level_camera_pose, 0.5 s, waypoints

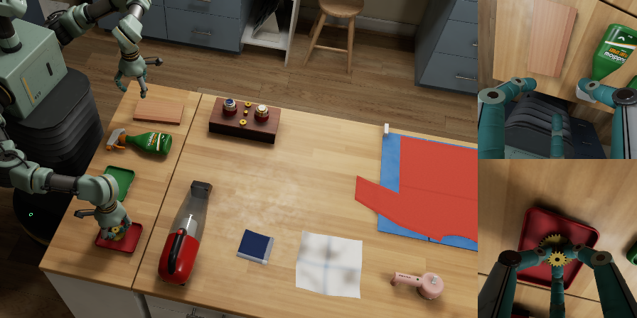R -344 1411 751, 0 100 0, 38 0 92, 16, tips 0 -16 146, 14 8 146, -13 8 146. L -319 1269 1243, 0 100 0, 60 0 -80, 67, tips 0 42 146, 36 -21 146, -36 -21 146. Base. Camera 1439, 3 80 59, 100 -3 0
R414853438500600500538500592016t500500500i500500500m500500500 L420817561500600500560500420067t500500500i500500500m500500500 B500500500

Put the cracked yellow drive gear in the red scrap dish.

R414851438500600500538500592026t500494501i505503501m495503500
